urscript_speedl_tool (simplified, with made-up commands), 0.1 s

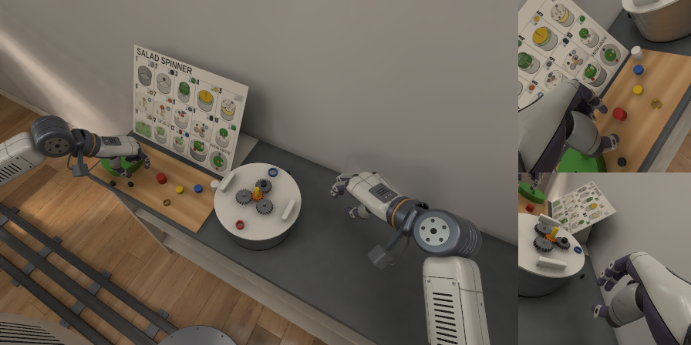R 177 555 289, -18 94 30, -48 -35 81, 27, tips 15 26 124, 24 68 126, 6 68 125, -9 40 66, -21 39 60. L -361 641 442, 1 100 -1, -84 0 -55, 23, tips 15 -20 125, 15 -73 126, 7 -43 74, -10 -40 66, -21 -39 59. Base. Camera 753, -2 83 55, 100 2 0

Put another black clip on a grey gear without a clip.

right: speedl(in_tool([0.000, 0.000, 0.000, 0.00, 0.00, 0.00]), a=5)
right: rq_move(185)
right: set_thumb([0.000, 0.000, 0.000])
right: set_index([0.000, 0.000, 0.000])
right: set_middle([0.000, 0.000, 0.000])
right: set_ring([0.000, 0.000, 0.000])
right: set_little([0.000, 0.000, 0.000])
left: speedl(in_tool([-0.129, 0.128, 0.120, -0.01, -0.03, -0.14]), a=5)
left: rq_move(194)
left: set_thumb([0.000, 0.000, 0.000])
left: set_index([0.000, 0.000, 0.000])
left: set_middle([0.000, 0.000, 0.000])
left: set_ring([0.000, 0.000, 0.000])
left: set_little([0.000, 0.000, 0.000])
set_base([0.000, 0.000, 0.00])
